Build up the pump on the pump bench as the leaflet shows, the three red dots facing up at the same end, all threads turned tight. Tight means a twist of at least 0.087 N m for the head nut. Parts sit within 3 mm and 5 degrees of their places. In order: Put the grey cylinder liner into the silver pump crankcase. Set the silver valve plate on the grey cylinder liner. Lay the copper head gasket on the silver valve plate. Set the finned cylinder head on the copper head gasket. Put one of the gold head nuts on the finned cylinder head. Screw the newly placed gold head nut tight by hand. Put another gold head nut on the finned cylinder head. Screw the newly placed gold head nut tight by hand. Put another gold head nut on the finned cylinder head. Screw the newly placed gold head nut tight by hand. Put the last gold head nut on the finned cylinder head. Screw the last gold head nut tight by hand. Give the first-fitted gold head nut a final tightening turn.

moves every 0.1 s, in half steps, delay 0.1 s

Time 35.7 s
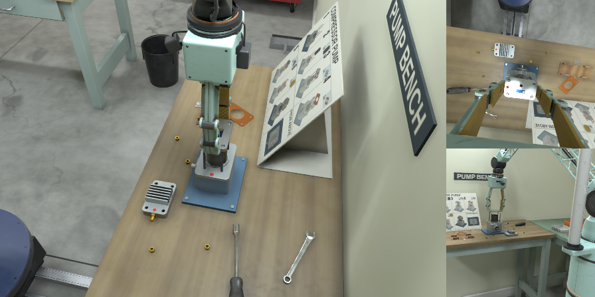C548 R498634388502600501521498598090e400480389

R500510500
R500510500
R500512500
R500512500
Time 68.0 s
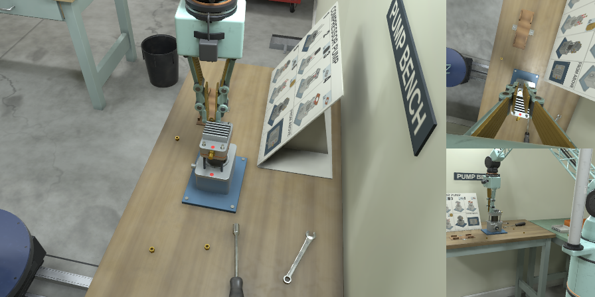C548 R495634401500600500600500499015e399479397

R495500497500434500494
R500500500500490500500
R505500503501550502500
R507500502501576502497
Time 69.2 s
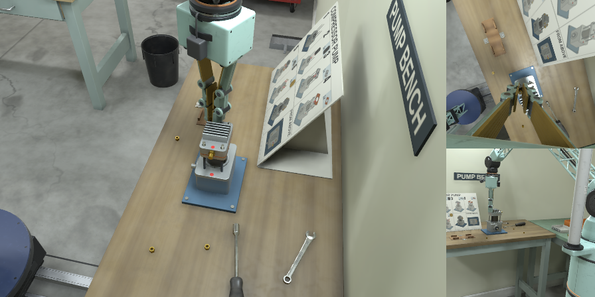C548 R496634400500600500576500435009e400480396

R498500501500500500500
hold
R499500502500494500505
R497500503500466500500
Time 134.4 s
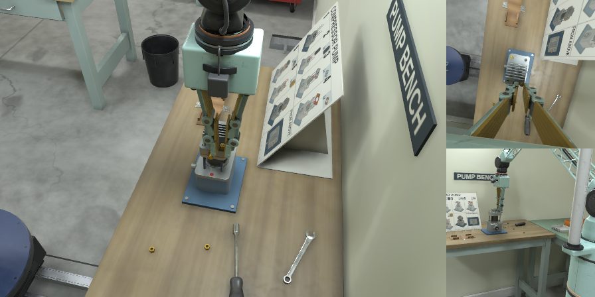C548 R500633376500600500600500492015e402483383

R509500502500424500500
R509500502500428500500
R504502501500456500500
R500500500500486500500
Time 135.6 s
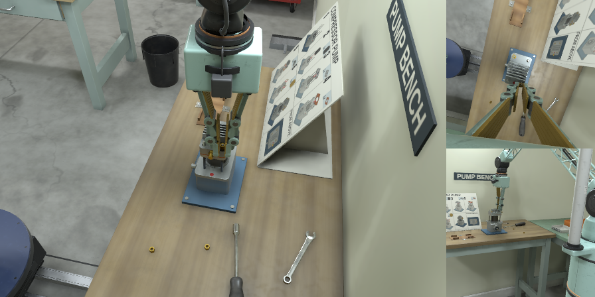C548 R500634376501600500599499486010e402483383

R492498502501576502500
R495498504501566502505
R498498501501510502500
R503498497501452502500
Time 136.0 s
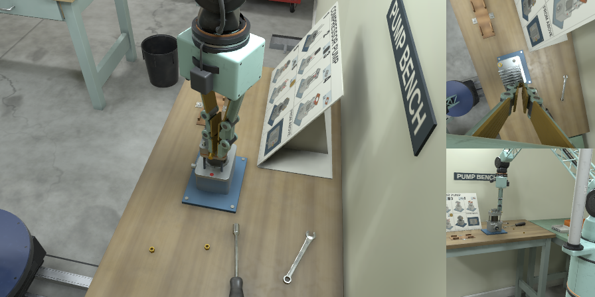C548 R499634376500600500580499441009e402482383

R505498496500426500500
R508500498500420500500
R508502500500422500500
R508502500500422500500
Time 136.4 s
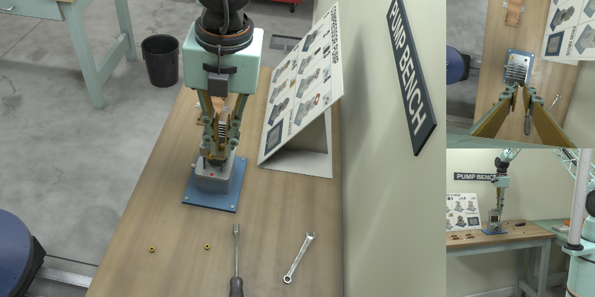C548 R500633376500600500600500492015e402483383

R506500500500422500500
R507498502500434500494
R502500501500490500500
R496502499500550500500
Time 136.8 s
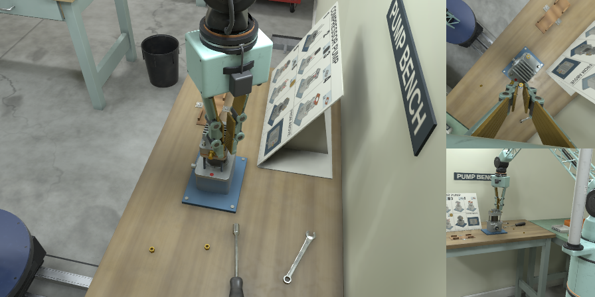C548 R502633376500600500591500541015e403484383

R491502498500576500500
R491500498500578500497
R492500500501576502500
R492500502501576502500
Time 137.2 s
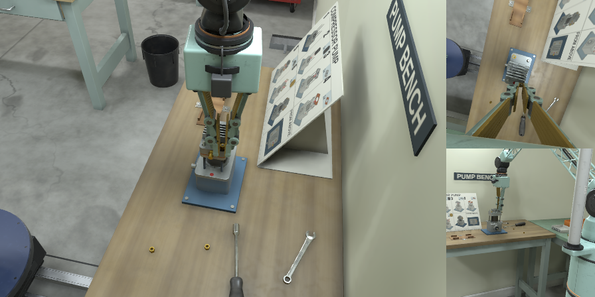C548 R500634376501600500599499486010e402483383

R492500502501578502500
R494500502501566502505
R498500501501510502500
R503500497500450500500
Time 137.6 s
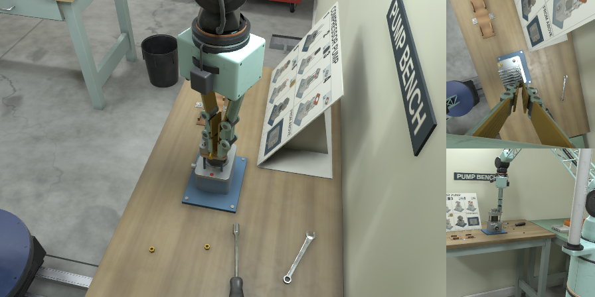C548 R499634376500600500580500441014e402482383

R508500498500426500500
R508500498501422502500
R508500498501422502500
R508500500500422500500
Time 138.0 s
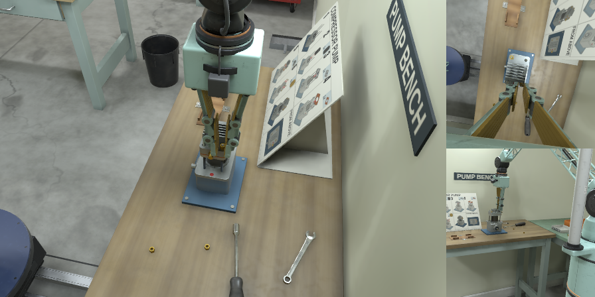C548 R500634376500600500600500492015e402483383

R507498502499422498500
R505500503500434500494
R500500500500490500500
R496502499500548500500
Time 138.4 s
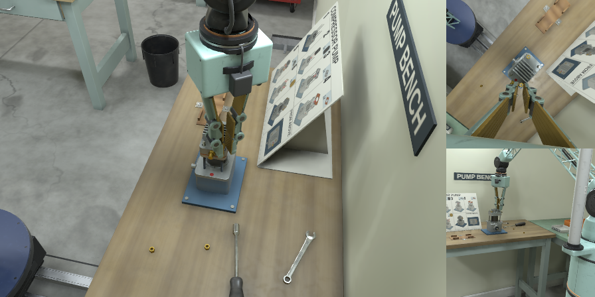C548 R502633376500600500591500541015e403484383

R493500498500574500500
R491500498500578500497
R492500500500578500500
R492500502500578500500
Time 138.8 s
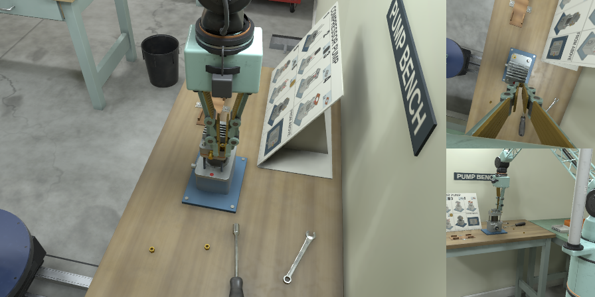C548 R500634376501600500599499486010e402483383

R492500502501576502500
R494500502501566502505
R498498501501510502500
R503498497501450502500
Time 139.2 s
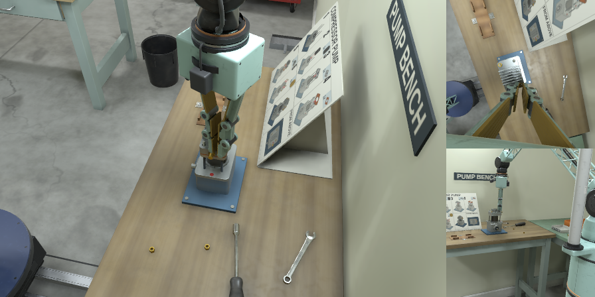C548 R499634376501600499580499440014e401482383

R507500496501426502500
R508502498501422502500
R508500500500422500500
R508500500500422500500
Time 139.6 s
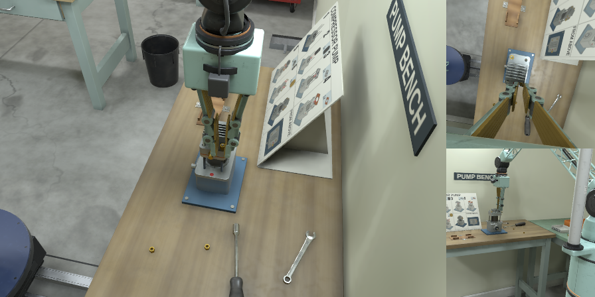C548 R500633376500600500600500492015e402483383

R507500502500422500500
R507500502500434500494
R500500500500490500500
R495502497500550500500
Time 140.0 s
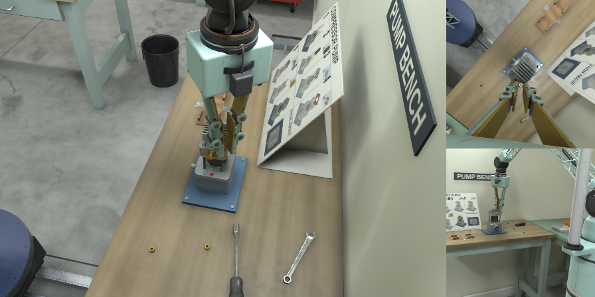C548 R502633376500600500591500541010e403484383

R491502498500576500497
R492502500500578500500
R492502500500578500500
R492502502501578502500
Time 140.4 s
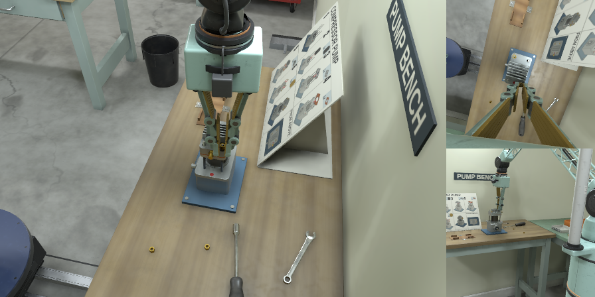C548 R500633376501600500599499487009e402483383

R492502502501578502500
R495500504501572502500
R497500503501544502500
hold
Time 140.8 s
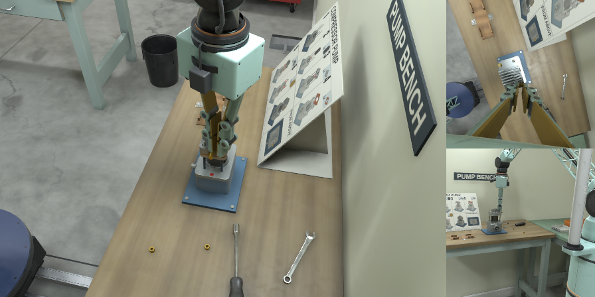C548 R499633376501600500577499436009e401482383

hold
hold
R501500498500466500505
R505500496500432500500
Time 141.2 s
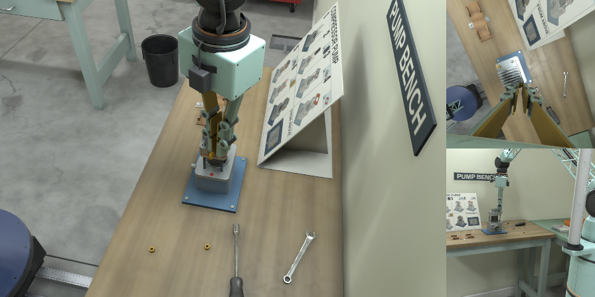C548 R499633376500600500578500437009e402482383

R505500496500422500500
R508500498500422500500
R508500498500424500500
R508500500500424500500
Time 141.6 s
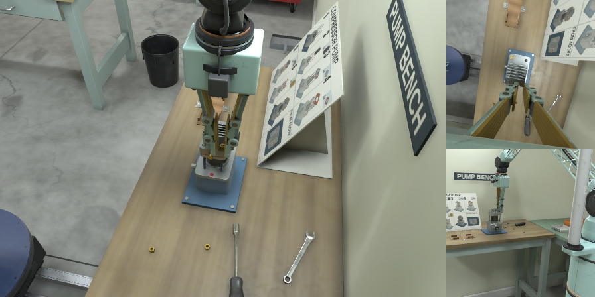C548 R500633376500600500600500492015e402483383

R509500502500422500500
R507500502499434498494
R500502500499490498500
R494500500500548500500
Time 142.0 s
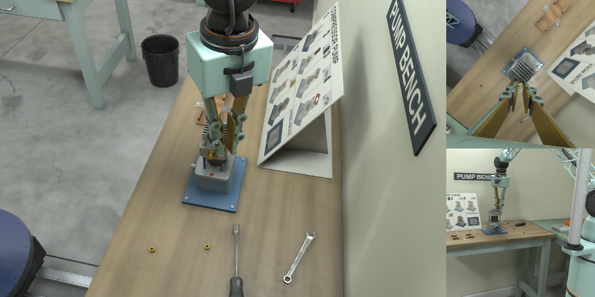C548 R502633376500600500591500540015e403484383

R493500498500574500500
R492500500500580500497
R492500500500580500500
R492500502501578502500
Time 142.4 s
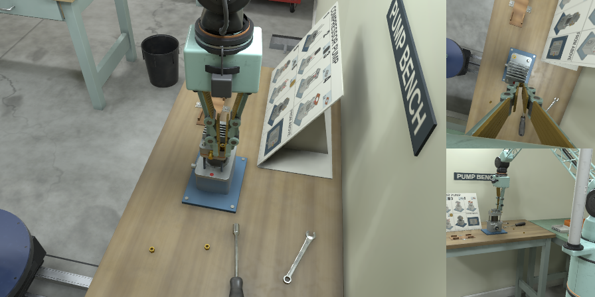C548 R500633376501600500599499486010e402483383

R492500502501576502500
R494500502501566502505
R498500501501510502500
R503500497501450502500
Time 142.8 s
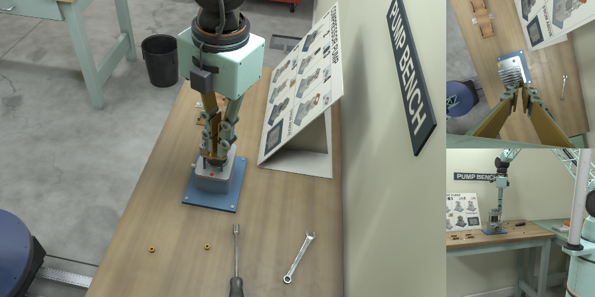C548 R499634376501600500580499440010e401482383

R507500496501424502500
R508500498500422500500
R508500500500422500500
R506498500500422500500
